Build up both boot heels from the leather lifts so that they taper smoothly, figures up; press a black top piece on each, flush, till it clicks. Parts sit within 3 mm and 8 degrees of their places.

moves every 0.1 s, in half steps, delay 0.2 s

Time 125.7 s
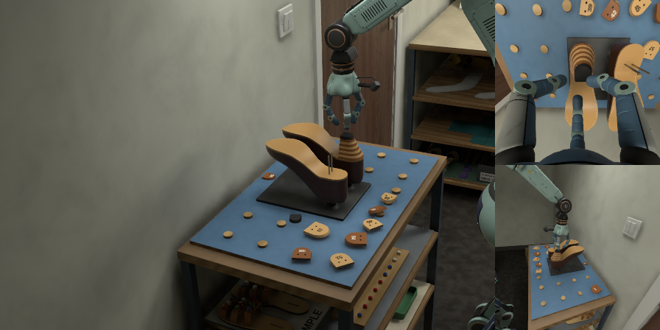C528 R557694674503600498414502449042t500469646i524514645m476514645e619586637

R484502631502486502500t500497500i505503500m495503500
R484514631502486502500
R483536623502488502500t500499500
R483560619502488502500m499500500
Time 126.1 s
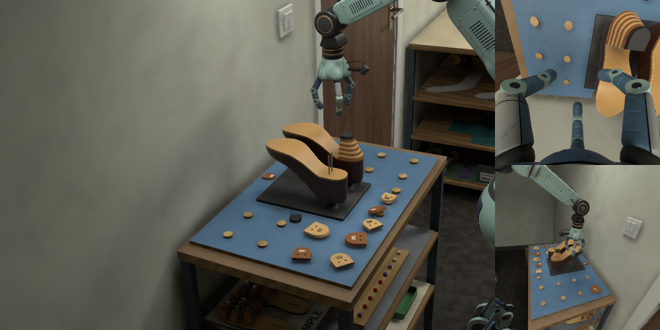C528 R553694700503600498419501441072t500456647i538522647m462522647e614595649

R485582608502488502500
R487594598502490502500
R487600596504490502500
R486604586504492502500
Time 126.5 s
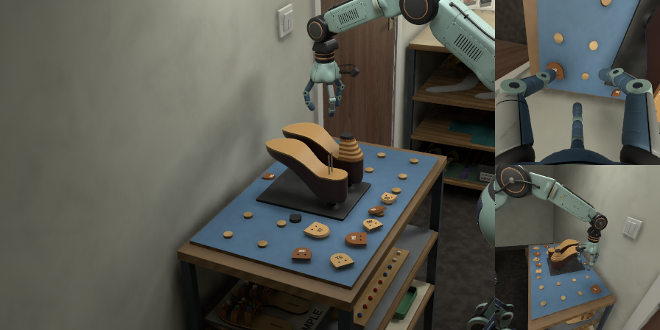C528 R550707725502600498424500434074t500455647i539522647m461522647e607612665

R488608570502494502500
R491596548502496502500
R497566522
R498534506
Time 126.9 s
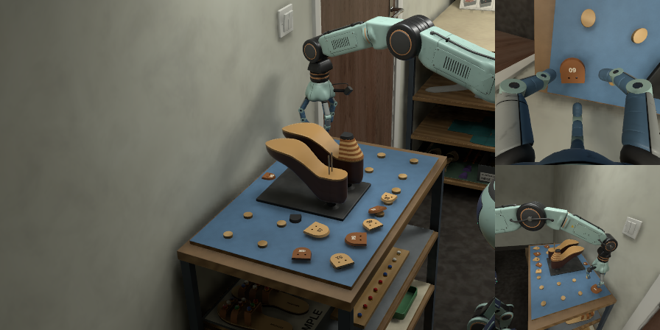C528 R547730742502600499428500430074t500455647i539522647m461522647e602640679

hold
hold
hold
R502512498
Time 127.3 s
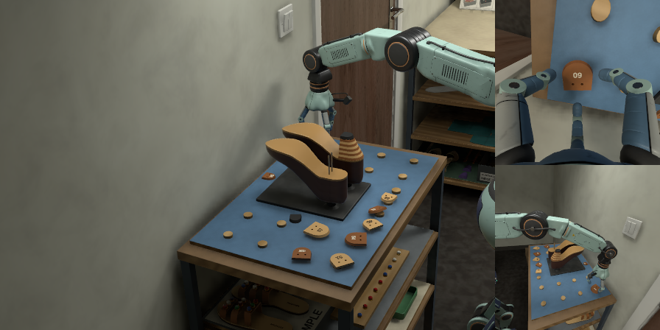C528 R547736744501600500428500430074t500455647i539522647m461522647e601649681

R504522498500498500500
R502530498
R500532500
R500526500
